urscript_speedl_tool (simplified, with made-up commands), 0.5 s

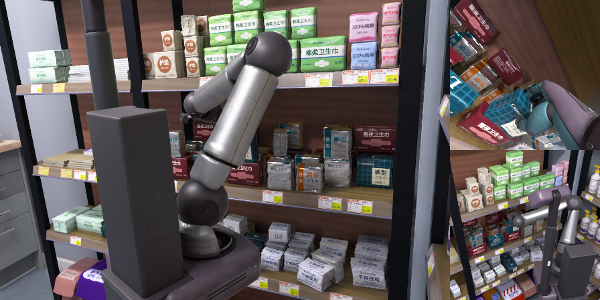R 36 272 1209, 44 88 17, 42 -38 82, 31, tips 16 24 124, 21 69 125, 4 70 125, -12 69 122, -28 69 109. Base. Camera 1330, -2 25 97, 100 7 0

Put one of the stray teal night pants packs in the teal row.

speedl(in_tool([-0.015, 0.020, -0.045, 0.00, 0.00, 0.00]), a=5)
rq_move(222)
set_thumb([-0.001, -0.003, 0.001])
set_index([0.000, -0.004, -0.001])
set_middle([0.000, -0.004, 0.000])
set_ring([0.000, -0.006, 0.000])
set_little([0.000, -0.006, 0.000])
set_base([0.000, 0.000, 0.000])
